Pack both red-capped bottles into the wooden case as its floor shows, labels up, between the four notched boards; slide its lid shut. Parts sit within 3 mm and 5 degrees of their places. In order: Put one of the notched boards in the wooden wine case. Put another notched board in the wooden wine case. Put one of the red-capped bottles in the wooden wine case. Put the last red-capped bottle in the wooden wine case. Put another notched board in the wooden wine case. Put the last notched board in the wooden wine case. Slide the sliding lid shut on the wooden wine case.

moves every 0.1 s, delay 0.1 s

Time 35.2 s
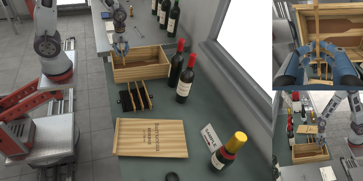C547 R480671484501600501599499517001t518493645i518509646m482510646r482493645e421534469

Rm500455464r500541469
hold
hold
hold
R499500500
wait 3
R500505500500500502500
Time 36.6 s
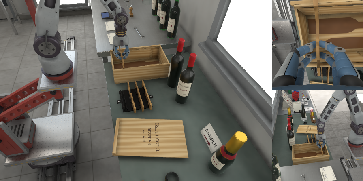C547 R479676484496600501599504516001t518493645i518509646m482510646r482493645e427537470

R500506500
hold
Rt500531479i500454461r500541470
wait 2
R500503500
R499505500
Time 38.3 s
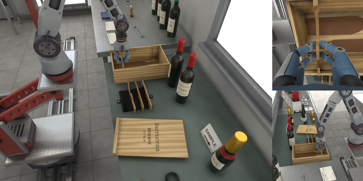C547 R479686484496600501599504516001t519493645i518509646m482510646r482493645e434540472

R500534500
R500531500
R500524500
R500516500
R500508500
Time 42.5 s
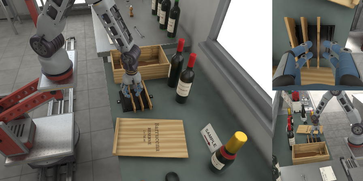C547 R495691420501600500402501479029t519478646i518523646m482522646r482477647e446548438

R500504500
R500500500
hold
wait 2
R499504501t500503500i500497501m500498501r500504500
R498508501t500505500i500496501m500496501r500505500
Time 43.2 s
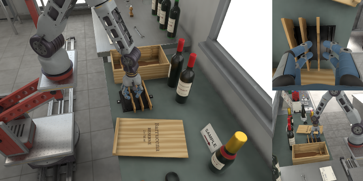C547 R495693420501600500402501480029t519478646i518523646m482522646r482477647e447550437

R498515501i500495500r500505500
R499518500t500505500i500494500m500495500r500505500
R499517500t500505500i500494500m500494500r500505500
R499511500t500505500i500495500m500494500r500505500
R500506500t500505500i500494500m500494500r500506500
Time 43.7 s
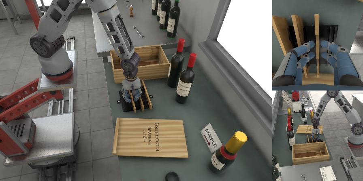C547 R494700420501600500402501480014t519486646i518516647m482516647r482484647e452554436

R500502500t500505500i500494500m500494500r500506500
Rt500505500i500494500m500494500r500506500
Rt499500500i500494500m500494500r500506500
Rt500507497i500489495m500489495r500510495
Rt500520489i500471483m500471483r500528483
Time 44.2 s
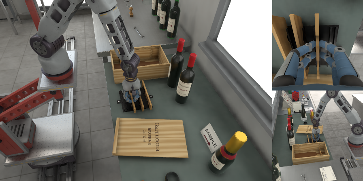C547 R494701420501600500402501480005t518489647i518510648m482510648r482490648e453555435

Rt500532479i500458467m500458467r500543466
R500499500t500534476i500455463m500456463r500546462
R500493500t500533477i500456464m500456464r500545464
R501485501
R503473504500497501500
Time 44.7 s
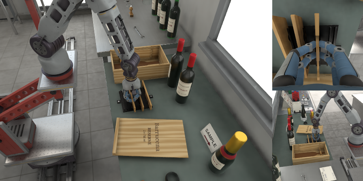C547 R494699420501600500402501480001t518492645i518508646m482508646r482492646e452554436

R508465508500491501500
R516466517500481500500
R525473525500472500500
R530477532500465500500
R531478535500462500500
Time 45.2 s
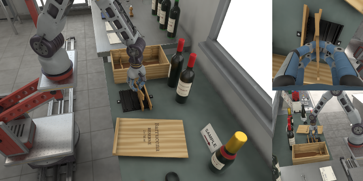C547 R503684428500600500413500451001t518492645i518509646m482508646r482491646e445547443

R529479536500461500500
R528480536500460501500
R526481536500460500500
R524483536500461500500
R522485536500461500500
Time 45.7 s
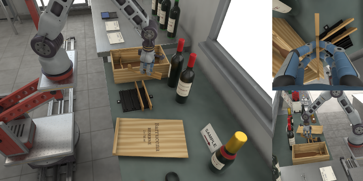C547 R517673447499600499467499406001t518492645i518509646m482508646r482491646e447547453

R521487536501461500500
R518489536501461500500
R516490536500461500500
R514492537500461500500
R512493536501460500500
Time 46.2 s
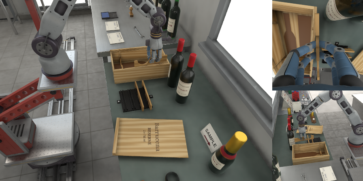C547 R527667466499600499537499407001t518492645i518509646m482508646r482491646e450549462

R511496536501460500500
R509497536500461500500
R507499536500461500500
R504500536500461500500
R502503536501461500500
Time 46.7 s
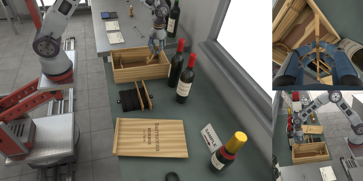C547 R532665487499600499592500461001t518492645i518509646m482508646r482491646e454553472

R500504535501462500500
R500506530501466500500
R499507525500472500500
R499509516500482500500
R499510508500491500500
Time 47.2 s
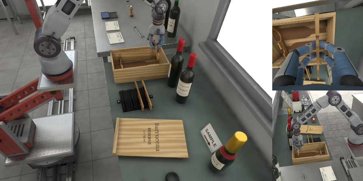C547 R532668500499600499599501513001t518492645i518509646m482508646r482492646e455555479

R499508503501497500500
hold
R500500500500500500500
hold
hold
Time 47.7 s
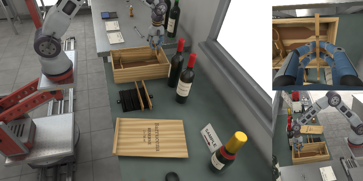C547 R532671502499600499598501518001t518492645i518509646m482508646r482491646e456556480

R501503497500500499500
R502508495
R502512495501500498500
R502513496
R501511498
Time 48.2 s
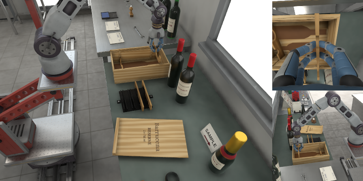C547 R533674500501600500598499518001t518492645i518509646m482508646r482491646e457557480

R501510499
R500506500
hold
hold
hold
R500502500
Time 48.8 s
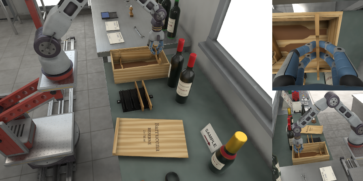C547 R533678500501600500598499518001t518492645i518509646m482508646r482491646e459559480

R500505500
R500507500
R500506500
hold
R500501500
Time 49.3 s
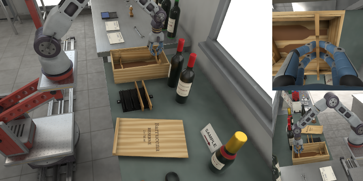C547 R533680500501600500598499518001t518492645i518509646m482508646r482491646e460560480

hold
hold
R500508500
R500518500
R500528500
R500532500
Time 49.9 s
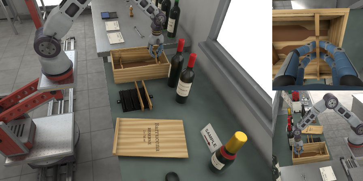C547 R533685500501600500598499518001t518492645i518509646m482508646r482491646e461561480

R500534500
R500531500
R500524500
R500516500
R500508500
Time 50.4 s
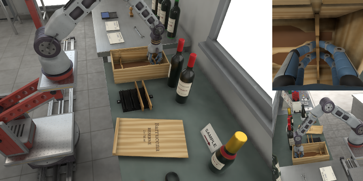C547 R533700500501600500598499518001t518492645i518509646m482508646r482491646e468569482

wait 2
Rt501525485i499464475m499464476r499536476
Rt500509496i500486494m500486494r500514494
R500500500t500499500i500500501m500500501r500501500
Ri500501500m500501500r500499500
hold
Rt500500499i500500499m500500499r500500499
Rt500498499i500502499m500502499r500498499
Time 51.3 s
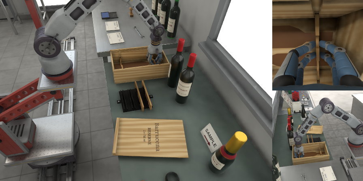C547 R533701500501600500598499518006t518489646i518511647m482511647r482489647e469570482

Rt500493500i500508499m500507499r500493500
Rt500487500i500513499m500513499r500488500
Rt500486501i500513500m500513500r500487500
Rt500488501i500512501m500513501r500488501
Rt500492501i500511501m500511501r500491501
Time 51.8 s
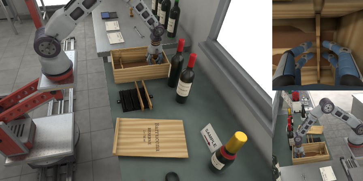C547 R533702500501600500598499518031t518476646i518523646m482522646r482478646e469570482

Ri500509500m500510500
Rt500498500i500507500m500508500r500497500
Ri500505500m500506500
hold
R500498500i500499500m500502500
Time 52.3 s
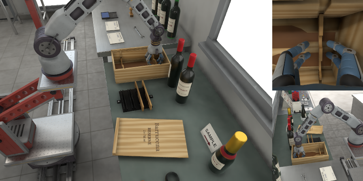C547 R533702500501600500598499518047t518470647i518533647m482533646r482470647e469570482

R500491500i500497500
R500482500m500499500
R500468500i500497500m500498500
R500456500m500497500
R500447498500499500500m500497500
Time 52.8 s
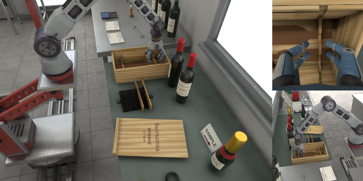C547 R533692500501600500598498518045t518470647i518531647m482533647r482470647e465566482

R499445493
R498444482500498501500
R497445471499497501500
R498446463499496501500
R500448460500496501500
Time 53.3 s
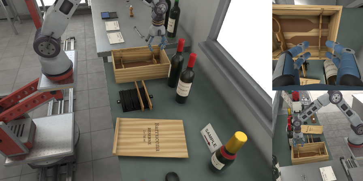C547 R532663491501600500598499521044t518470647i518530647m482531647r482470647e453553475

R504450458500496501500
R507451456499496501500
R511454454499496500500
R515457453500495500500
R520462452500495501500
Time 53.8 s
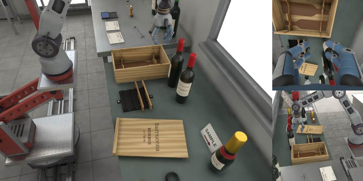C547 R535637468501600500596499529044t518470647i518530647m482531647r482470647e445546464

R525466450499495501500
R530472449499495501500
R535476449499495501500
R540484450500495500500
R542490453500494499500
